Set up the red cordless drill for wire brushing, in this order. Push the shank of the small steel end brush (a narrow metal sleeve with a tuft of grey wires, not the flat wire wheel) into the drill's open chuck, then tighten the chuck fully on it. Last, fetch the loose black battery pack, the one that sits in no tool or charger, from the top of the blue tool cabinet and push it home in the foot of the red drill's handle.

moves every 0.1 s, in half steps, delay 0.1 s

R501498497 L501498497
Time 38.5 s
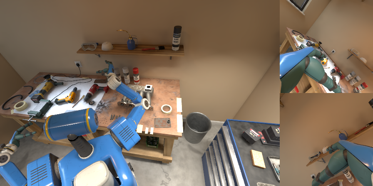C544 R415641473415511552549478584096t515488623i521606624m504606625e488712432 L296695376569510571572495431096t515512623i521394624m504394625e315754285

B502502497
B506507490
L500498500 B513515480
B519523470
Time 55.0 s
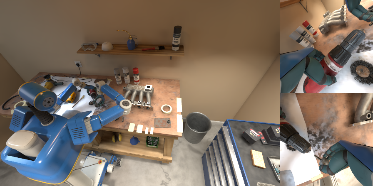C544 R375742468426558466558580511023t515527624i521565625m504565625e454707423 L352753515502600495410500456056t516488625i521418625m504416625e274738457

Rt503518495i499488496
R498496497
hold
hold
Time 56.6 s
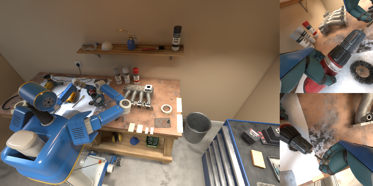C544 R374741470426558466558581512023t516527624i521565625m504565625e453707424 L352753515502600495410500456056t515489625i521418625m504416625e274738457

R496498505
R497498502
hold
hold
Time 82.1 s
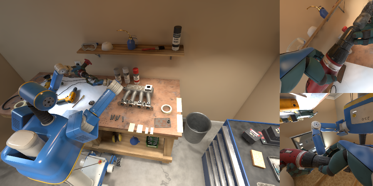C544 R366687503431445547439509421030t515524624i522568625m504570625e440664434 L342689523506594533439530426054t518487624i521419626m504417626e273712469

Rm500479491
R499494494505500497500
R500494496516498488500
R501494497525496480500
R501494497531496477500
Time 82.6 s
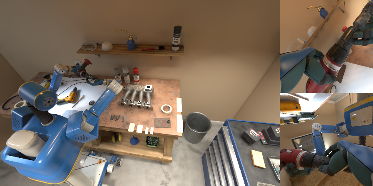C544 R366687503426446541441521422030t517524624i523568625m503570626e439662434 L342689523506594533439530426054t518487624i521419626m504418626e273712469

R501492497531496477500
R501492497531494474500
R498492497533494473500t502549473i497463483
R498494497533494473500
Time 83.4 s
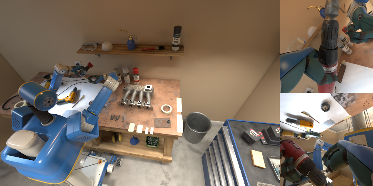C544 R366686504409462516461568438000t515550616i522553622m504551620e434654434 L342689523507594533439530426053t520487624i521420625m504418626e273712469

R499494494509498492500t500482508i500508503m500511506
R500494493
hold
Rt500493501i500504500m500504500 L499490494500500500500t501443476i499537488
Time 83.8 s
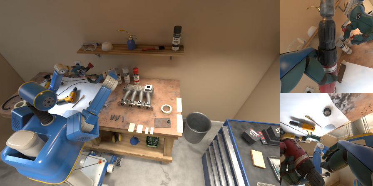C544 R366686504407465514464572441012t515533624i522561625m504561625e433653434 L342689523506594533439530426053t520487624i521420625m504418626e273712469

R509498492502500508500t500484500i499515500m500515500 L500492496501506502500
R522502489507502519500t500477500i499523500m500522500 L500494496504512502500
R535504489509502527500m500518500 L502498499507518503500
R543502486512502532500 L501502502505524504500
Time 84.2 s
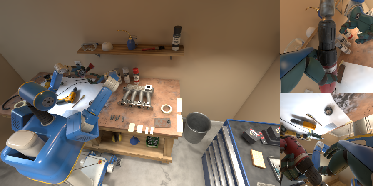C544 R370687503412454513455569443053t515513625i521582626m504581626e437657433 L342690523507594532434529431053t520487624i522420625m504418626e272713469

R548498488513504534500 L502504503506528506500
R547492489512506537500 L500506504506530506500
R545484490512506537500 L499506503506532506500
R543478491512506537500 L499504503506532506500t500443476m501522493
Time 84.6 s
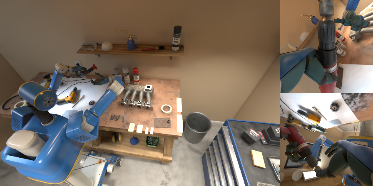C544 R381685502427433511437560451060t515509624i521585625m504584625e443666432 L342694525509594532419526447053t520487624i522420625m504418626e270714468

R539468495511508535500 L499506503508532505500
R536460497511508535500 L500510504508530505500
R532452499511510535500 L499516505509530507500
R529446502511510535500 L500518504508530505500
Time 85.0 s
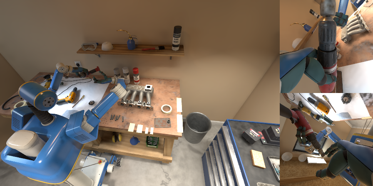C544 R389678502447416509421546459060t515509624i521585625m504584625e446672431 L343699528512594533408523467053t517487624i523420626m505417626e270715467

R529444502511512535500 L499522503506532506500
R532442502511512535500 L499526503506532506500
R534442503510512536500 L499534503506530506500
R537440504510514536500 L500538504506530506500
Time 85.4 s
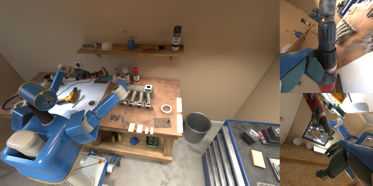C544 R397666504470405505409527469060t515509624i521585625m504584625e448675431 L343707530514593533402519489053t516487624i523420626m505416626e270717467

R539442503509514534500e500508500 L500544504506532506500
R540444502509514534500e498508504 L499548503506532506500t505444476
R543446502509516534500e498508504 L499554503506530506500
R546446503507516535500 L498558504506530506500
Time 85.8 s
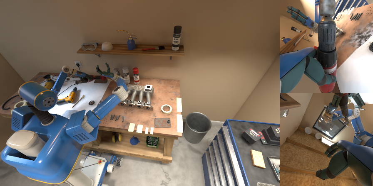C544 R407656506494400501402505480060t515509624i521585625m504584625e448676430 L343719532516593532402513512054t516487624i523420626m505416626e271719466

R549448501506516534500 L499556503505530504500
R551450500506518534500 L501552502505528504500
R553452499506518534500 L501542502504524502500
R555454498504518535500 L498534501504520502500t506444476i497538488
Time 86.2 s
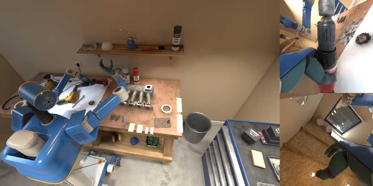C544 R418646507518402497402482492060t515509624i521585625m504584625e449677430 L344733534518594530405509531053t517487624i523420626m505416626e274721466

R555458498503518533500 L499524498504516502500
R554460496502518531500 L498516497503512501500
R554464496502516531500 L500504496502508499500
R550470494502514527500
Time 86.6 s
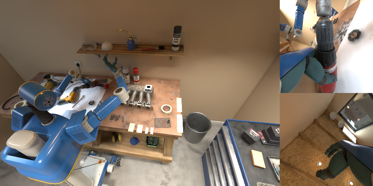C544 R431639508540409491408460504060t515509624i521585625m504584625e450678429 L344739535519594529408506540053t519487624i521420625m504417626e276721466

R543476493502514522500
R535480493502512520500
R519486493501506513500
hold
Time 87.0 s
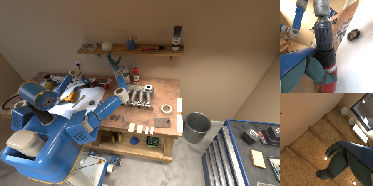C544 R439636508551415487415448510060t515509624i521585625m504584625e451679429 L344739535519594529409506540053t519487624i521420625m504417626e276721466

hold
hold
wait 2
R497494490 L498484492
L497484490
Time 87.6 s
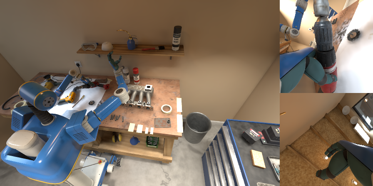C544 R439636508551415487416447510060t515509624i521585625m504584625e451679428 L344739535519594529409506540053t519487624i521420625m504417626e276721466

hold
hold
hold
R515492491502506508500e495500503 L499500498499498494500
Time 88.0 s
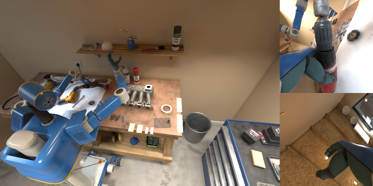C544 R439636508551415487416447510060t515509624i521585625m504584625e451679428 L344739534519594529409506540053t519487624i521420625m504417626e276721466

R535492489501512518500e497498502 L500512500498494492500
R552492486501518525500 L498520501498492492500
R561494485501520530500 L498518501499494491500
R568496481501520532500 L498520497499496491500
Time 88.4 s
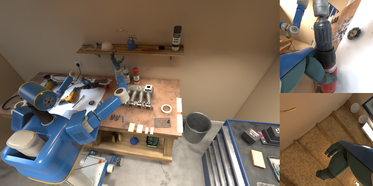C544 R449636507562424480427435519060t515509624i521585625m504584625e452679428 L344744536522593528407511536053t519487624i521420625m504417626e276724465

R571500479501520532500 L498520489
R570504477499522533500 L496516481t502444476i499538488
R572506476499522533500 L493516476503500501500
R571510474499520533500 L491516477502502503500
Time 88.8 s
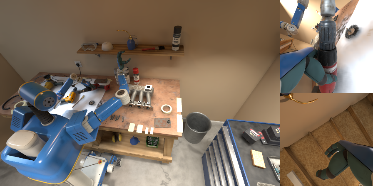C544 R465638503575440470448420529060t515509624i521585625m504584625e454681426 L343750534523593529407512535053t519487624i520420625m504418625e274729462

R571512474497520534500 L492518479502502503500
R571516474497520534500e504506495 L493520481500502504500
R570520473495518535500e506500494 L493522481501502506500
R569522471495518535500e507502491 L494518482501504506500
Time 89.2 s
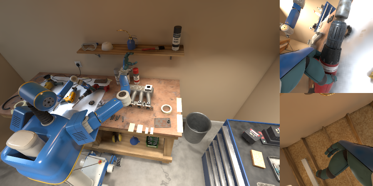C544 R482644498583461460476411538060t515509624i521585625m504584625e456682424 L342757530520593530408508537053t517487624i520420625m505418625e272732460

R566524470496518533500 L494514485501504506500
R562524470495516531500 L496504489
R555522472496514528500 L496498493498502501500
R547518474496510525500
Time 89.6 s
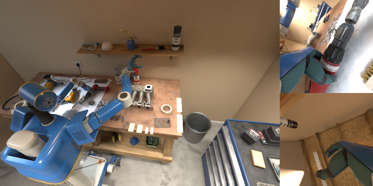C544 R495650492584477451500409542060t515509624i521585625m504584625e458684421 L342759529518594530408505539053t517487624i519420625m505418625e272734459

R536516479496508521500 L498490497497500499500
R520508486
R504500491
R497496495 L498492497
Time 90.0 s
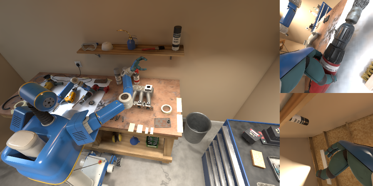C544 R499653491584482449508410544060t515509624i521585625m504584625e459684420 L342759529518594530408505539053t517487624i519420625m505418625e272734459

hold
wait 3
R496494498 L496494498
hold
R496496498
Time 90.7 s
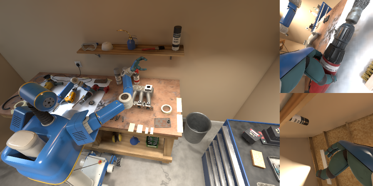C544 R499653491584482449507410544060t515509624i521585625m504584625e459684420 L342759529518594530408505539053t517487624i519420625m505418625e272734459

hold
hold
hold
R507502491500504507500t500489500i500511500m500512500 L499498498500500500500t501469493i500520496m500511498
R513508487498506513500t500479499i500518500m500522500 L500500500t499500500i500501500m500501500
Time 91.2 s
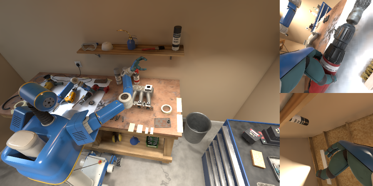C544 R500653491584484449509411544065t515507625i521587626m504587626e458685420 L342760529518594530408505539053t517487624i519420625m505418625e272734459

R523514484497506518500 L499500498t500502500i500498500m500498500
R528520484496506521500i500510498 L497500499t500503499i500496500m500496500
R531524482495508524500t500497499 L497500499t500511499i500490500m500490500
R532526479495510524500 Lt499520499i501479499m500479500
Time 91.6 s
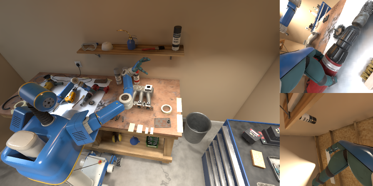C544 R505658488583494445524414545096t515488623i521603625m504606625e459686419 L342760530518594530408505539065t517493624i519414626m505412625e272733460

R533526478494508525500 Lt499514500i501485500m499486501
R533528478495508526500 Lt499504500i501497499m499497500
R532530476495506526500 Lt499497501i501505500m499505500
R531530474495506526500 L498494497
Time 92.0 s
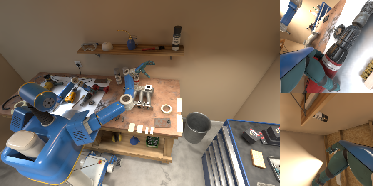C544 R513666483580507440542422547096t515488623i521603625m504606625e461687417 L342760530518594530408505539088t516505624i521403625m504401625e272733460

R533530473495506526500e507498491 L497476495
R533532473496506525500 L494450494t500499500
R532532472496506525500 L492422491500496500500t500499500
R533534469495504526500 L488406488500492500500
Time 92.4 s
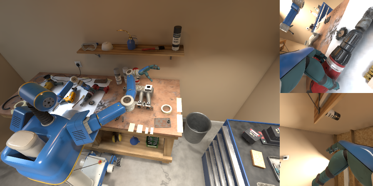C544 R520674478575519436557433547096t515488623i521603625m504606625e463687414 L341752529518594530408505538085t515503625i521404625m504403625e271731461

R532532467495504526500 L485406483497482499500
R532534467495504526500 L479418480497470499500
R532536467496504528500 L476438479497462499500
R532536464496504528500 L475454482496460498500
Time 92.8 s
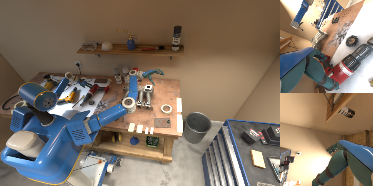C544 R527682472568530433570448548096t515488623i521603625m504606625e465688410 L338735525512594531402506520084t515503625i521404625m504403625e266728461

R530536464497502527500 L478464483496460498500
R530540461497502527500 L476470484496458498500
R532538460497502527500 L479470484498460497500
R531540458497500527500 L479472484498460497500
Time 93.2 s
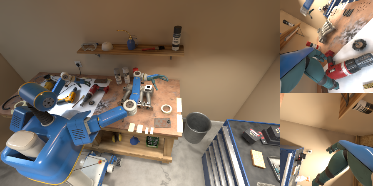C544 R534691464560541431580464548096t515488623i521604625m504606625e468689405 L333729522504595532401508491084t515503625i521404625m504403625e260730458

R530540457497500527500 L478472483497460499500
R529540455499500526500 L478472483497460499500
R530540452499500526500 L478470483496460498500
R528540453501500525500e508496467 L477472485496460498500
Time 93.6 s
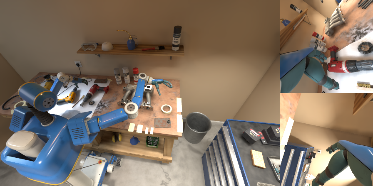C544 R540701455551550430585480548096t515488623i521604625m504606625e470689398 L329724519497595530408508463084t515503625i521404625m504403625e257729457

R523536456502498522500 L477472485496462498500
R521532457501498521500 L477472485497460499500
R519528461500498519500 L478470483497460499500
R516526465501500518500 L478470483497460499500
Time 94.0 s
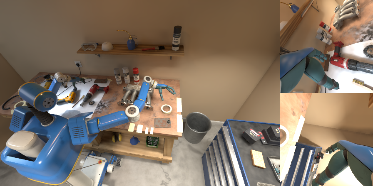C544 R545709447544558431587493549096t515488623i521604625m504606625e472689391 L324718516490596526422508438084t515503625i521404625m504403625e257727458

R512522470504500514500 L477472485496460498500
R510516473502500511500 L477472485496460498500
R504506484501498506500 L477472485497460499500e498470513
L479472484497462499500e483452515
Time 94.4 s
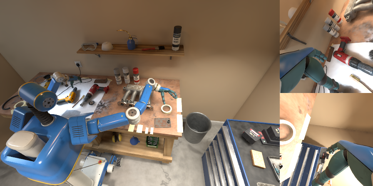C544 R547713442539562432587500550096t515488623i521604625m504606625e473688387 L320713513484597520442507419084t515503625i521404625m504403625e257723460

L477474485497464499500e478446513
L478476487496468498500e481450511
R497496499 L482478490499472498500e485454509
L488482491499478498500e488460507
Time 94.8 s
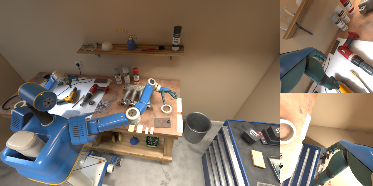C544 R547713442539562432587500550096t515488623i521604625m504606625e473688387 L316708510481597514464507407084t515503625i521404625m504403625e253713462

L491490493e492478502
L495494496500496500500e498492501
R496496498 Le501498502
L497498499500500500500
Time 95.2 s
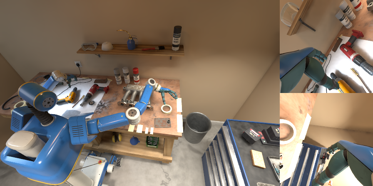C544 R547713442539562432587500550096t515488623i521604625m504606625e473688387 L316707510481597513469506405084t515503625i521404625m504403625e251710463

hold
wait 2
R497496499
hold
hold
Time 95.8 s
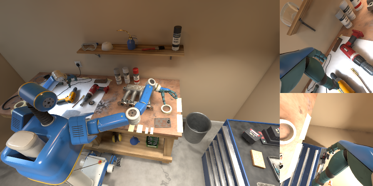C544 R547713442539562432587500550096t515488623i521604625m504606625e473688387 L316707510481597513469506405084t515503625i521404625m504403625e251710463

hold
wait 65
B500499500
B500494500
B499486499
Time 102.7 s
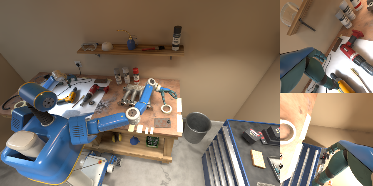C544 R548713442539562432587500550096t515488623i521604625m504606625e474688387 L316708510481597513469506405084t515503625i521404625m504403625e252710463

B499477499
B499468499
B499460499
B498453498
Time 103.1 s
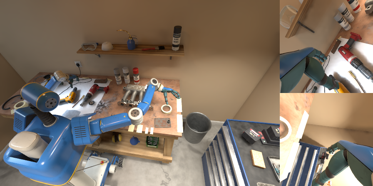C544 R557712439539562432587499550096t515488623i521604625m504606625e487689384 L326708508481597513468506405084t515503625i521404625m504403625e266710460

B498447497
B497442497
B497437498
B497433498
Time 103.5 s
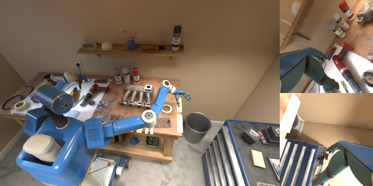C544 R582713432538562431587500549096t515488623i521604625m504606625e511689377 L351708502481597513468506406084t515503625i521404625m504403625e290710455

R502500496 B497430497
B497429496
B497430497
B497431497
